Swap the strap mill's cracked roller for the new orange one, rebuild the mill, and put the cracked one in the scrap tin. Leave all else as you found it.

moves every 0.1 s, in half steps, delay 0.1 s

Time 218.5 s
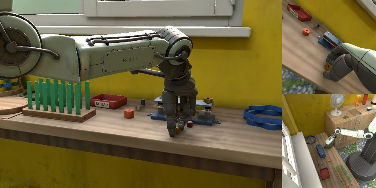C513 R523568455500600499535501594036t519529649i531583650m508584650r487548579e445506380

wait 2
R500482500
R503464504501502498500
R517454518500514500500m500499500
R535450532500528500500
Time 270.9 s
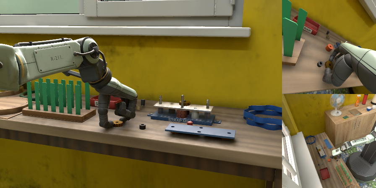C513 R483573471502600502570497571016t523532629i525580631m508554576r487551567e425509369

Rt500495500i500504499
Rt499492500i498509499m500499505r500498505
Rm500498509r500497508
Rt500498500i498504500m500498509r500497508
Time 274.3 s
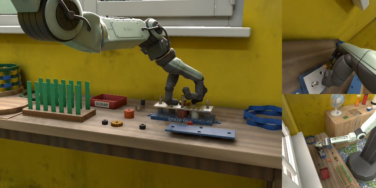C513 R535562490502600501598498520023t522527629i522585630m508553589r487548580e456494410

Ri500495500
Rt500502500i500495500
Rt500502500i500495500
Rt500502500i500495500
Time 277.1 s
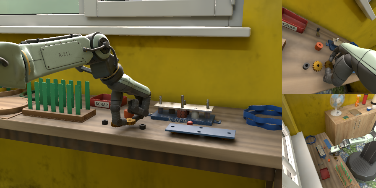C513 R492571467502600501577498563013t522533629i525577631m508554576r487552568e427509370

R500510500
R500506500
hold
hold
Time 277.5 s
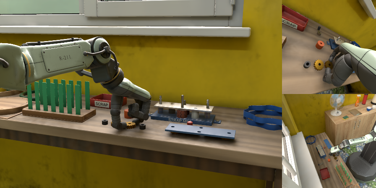C513 R492573467502600501577498563013t522533629i525577631m508554576r487552568e427509371

Rt503516493i501483491
Rt501507497i500493497
Rt499500500i501500500
Rt499499500i501500500
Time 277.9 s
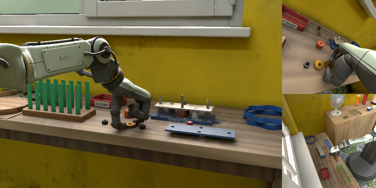C513 R492573467502600501577498563014t523533629i524578631m508554576r487552568e427509371

Ri501500500
Rt500499500i500500499
Rt500497500i500502500
Rt500493500i499507499m500499503r500499502
Rt500490500i498511499m500499507r500497507
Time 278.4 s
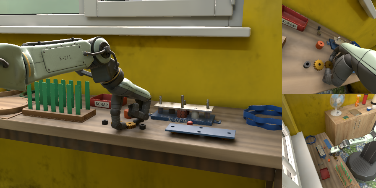C513 R492573467502600501577498563018t522530629i525580631m508554576r487552568e427509371

Rt500494499i498508499m500500507r500497508
Ri498502500m500500507r500498508
Rm500500506
Rt500502500m500499505r500500503
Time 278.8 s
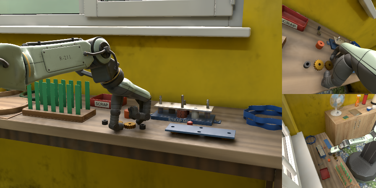C513 R492573467502600501577498563029t522522629i522589630m508553585r487548577e427509371

Rr500500502
hold
hold
R500490500
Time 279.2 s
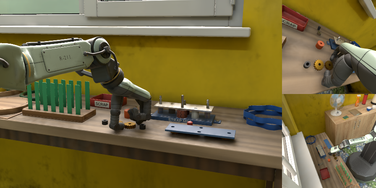C513 R492573467502600501577498563027t522524629i522588631m508552589r487548580e427509371

R500478500
R500470500
R500470500
R500482500
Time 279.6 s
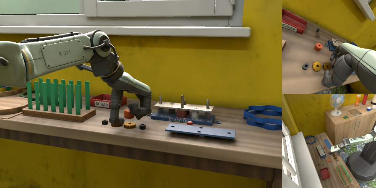C513 R493567467502600501577498563027t522524629i522588631m508552589r487548580e427509370

hold
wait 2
Rt500498504i500504506m499500505
Rt500489515i501515516m498506526
Rt499475519i504528518m498532551
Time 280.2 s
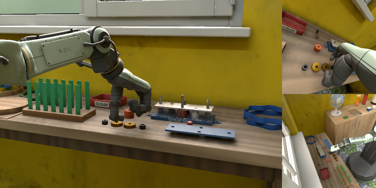C513 R492566467502600501577498563030t522523632i522592635m508552593r487548580e427509370

Rt501468513i507529510m501561551
Rt499475504i506518502m502563530
Rt498488499i505507499m501541507
Rm501518500
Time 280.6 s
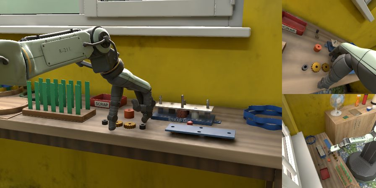C513 R493566467502600501577498563112t522489648i529625649m508616651r487548580e427509370

hold
R500494500500498500500t499502501i500498501m500497500
R502476501500492500500t499506501i500494501m500492500
R512454504500486500500t499509501i500492501m500489500
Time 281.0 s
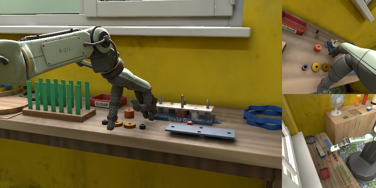C513 R492565468502600501576498564115t520488648i531623650m508623650r487548580e427509370

R534440513500480500500t500511501i500491500m500489500
R558438524500476500500t500508500i500491499m500489500
R577448529500474500500t500506500i500490499m500490500
R587462532500474500500t500503498i500490500m500490500
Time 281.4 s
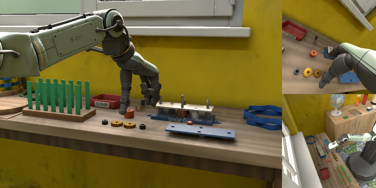C513 R502552471502600502565497576089t520501651i530610650m508608650r487548580e434508379

R590472534500476500500t500503498i500494500m500495500
R590478534500476500500t500506499i500494500m500496500
R592484535500474500500t500508500i500496500
R590494534501476498500m500498500
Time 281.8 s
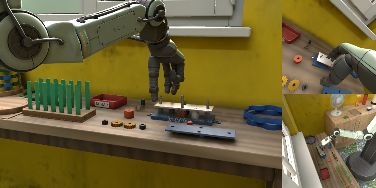C513 R522547479501600502549498587075t520507648i530601650m508601650r487548580e452502392

R579514530503480499500t500502500
R566534526503484499500t500507500i500496500m500496499r500500499
R540546514501492498500t500502500i500499500m500499500r500500501
R512550504t500501500i500501500m500501500r500500501
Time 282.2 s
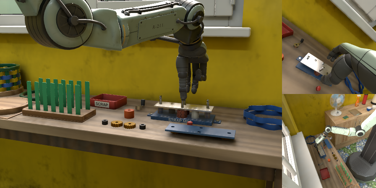C513 R539551485500600503535498594065t520514649i530598650m508598649r487548579e466494400

R498542499501500498500
R496528500m500501500
R498518499r500500499
R500514500
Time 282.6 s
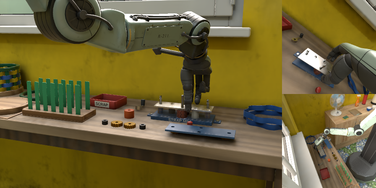C513 R539559485501600503535497594067t520513649i530599650m508599650r487548580e466494400

R500508500
hold
hold
hold
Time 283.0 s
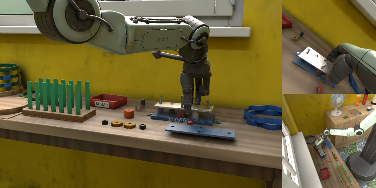C513 R539561485501600503535497594067t520513649i530599650m508599650r487548579e466494400

R500500500t500501500i500499500m500499500
Rt500505500i500495500m500496500
Rm500495500
Rt500505500i500495500m500495500
Rt500504500i500495500m500495500
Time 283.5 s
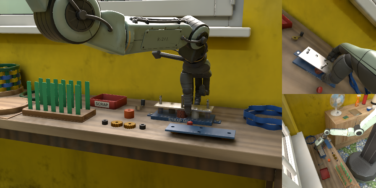C513 R539561485501600503535497594059t520517649i530595650m508595650r487548579e466494400

Rt500504500i500495500m500495500
Rt500499500i500495500m500495500
Rt500510499m500496499r500500499
Rt501525495i499490498m500491497r500500497
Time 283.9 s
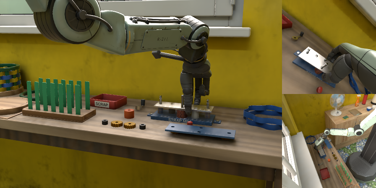C513 R539561485501600503535497594053t520518649i530590650m508590650r487548579e466494400

Rt503539490i499484496m499485495r500500496
Ri498483496m499483495
R500496500t503538490i498480496m499481495r500500497
R500490500r500500497
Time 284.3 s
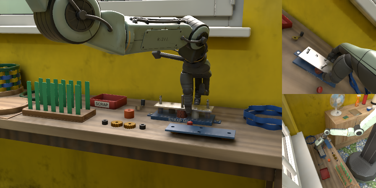C513 R539561485501600503535497594050t519521648i530590650m508590650r487548575e466494400

R500486500r500500497
R500482500t504539489r500501497
R500476500
R500472500r500501497
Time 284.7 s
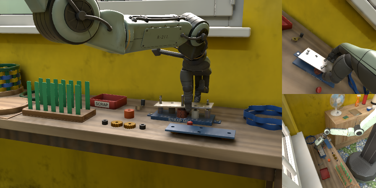C513 R539557485501600503535497594050t520521649i530590650m508590650r487549571e465494400

R500470500
R500466500m500482494r500501498
R500464500
R498464499r500502499
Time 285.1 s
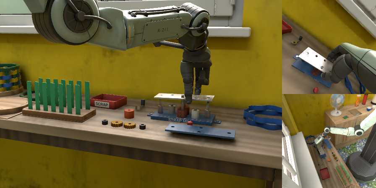C513 R539550485501600503535497594050t520521649i530590650m508590650r487550569e465494400

R483466493
R463466485
R436486475499500502500
R413514468
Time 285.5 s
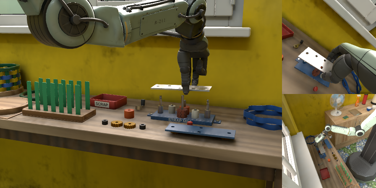C513 R533543483501600503535497594050t520521649i530590650m508590650r487552568e459498396

R403536465501500503500
R405544466
R410548466501498503500
R411548467
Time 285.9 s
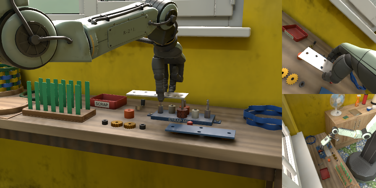C513 R512551475500600503535497594050t520521649i530590650m508590650r487552568e442506383

R418546470
R429542472501500503500
R449532480500500504500
R472524490
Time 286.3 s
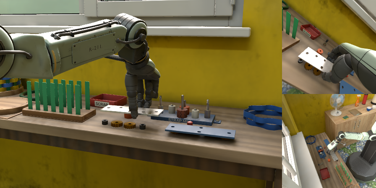C513 R495561469499600504535497594050t520521649i530590650m508590650r487552568e431508374

R488516496
R495512497
R498506499
hold
